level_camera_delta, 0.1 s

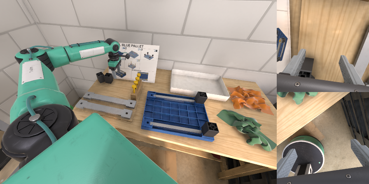R 604 380 75, 0 100 0, 78 0 -63, 110. L -158 484 659, 0 100 -1, -24 -1 -97, 68. Base. Head 39 46. Camera 1425, 0 72 70, 100 0 0

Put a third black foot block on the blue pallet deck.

L459511531500500500500
